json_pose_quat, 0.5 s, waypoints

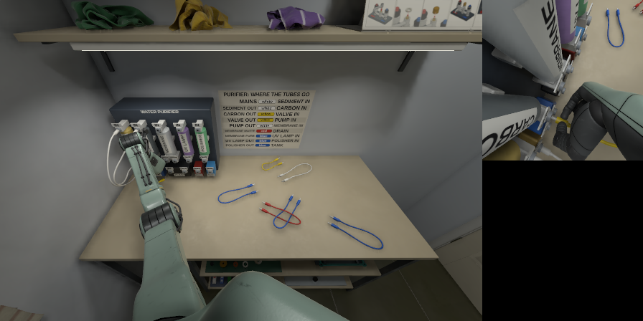R 769 -414 141, 76 -2 -65, -62 -34 -70, 0, tips 24 42 129, 25 66 131, 8 54 76, -14 51 67. Base. Head -63 43. Camera 67 -73 758, 33 -66 -68, -89 -45 0
{"arm": {"position": [0.769, -0.414, 0.141], "rotation": [0.230, -0.743, 0.525, -0.346], "gripper": 0.000, "thumb": [0.024, 0.042, 0.129], "index": [0.025, 0.066, 0.131], "middle": [0.008, 0.054, 0.076], "ring": [-0.014, 0.051, 0.067]}, "base": [0.000, 0.000, 0.000], "head": [-1.108, 0.749]}

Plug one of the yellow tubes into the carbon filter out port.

{"arm": {"position": [0.771, -0.421, 0.141], "rotation": [0.229, -0.741, 0.527, -0.347], "thumb": [0.028, 0.069, 0.110], "index": [0.031, 0.041, 0.112]}, "base": [0.000, 0.000, -0.001], "head": [-1.105, 0.749]}
